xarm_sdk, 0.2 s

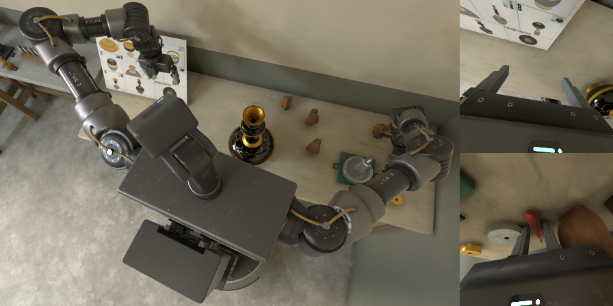R 559 -572 16, -4 -46 -89, 100 -8 0, 28. L 417 414 232, 0 0 -100, 17 -99 0, 106. Base. Camera -46 -128 1098, 30 19 -93, 41 -91 -5
right.set_servo_cartesian([559.3, -571.9, 16.0, 179.9, 27.7, 85.3])
right.set_gripper_position(216)
left.set_servo_cartesian([416.9, 414.0, 232.4, -180.0, -0.2, 9.6])
left.set_gripper_position(818)
base.move(0.0, 0.0, 0.0)

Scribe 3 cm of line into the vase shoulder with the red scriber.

right.set_servo_cartesian([559.4, -572.1, 15.8, 179.9, 27.7, 85.3])
right.set_gripper_position(0)
left.set_servo_cartesian([416.9, 413.9, 232.7, -180.0, -0.2, 9.6])
